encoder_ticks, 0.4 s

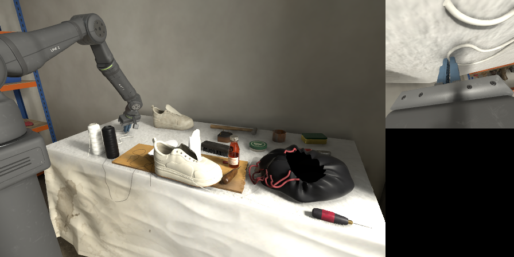R joints -10 80 60 57 38 -110, 689 237 616, 16 56 -82, -96 27 0, 5. Camera -187 -683 1036, 83 45 -34, 47 -88 -4
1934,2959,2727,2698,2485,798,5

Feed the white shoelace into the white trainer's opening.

1933,2953,2736,2699,2483,796,0
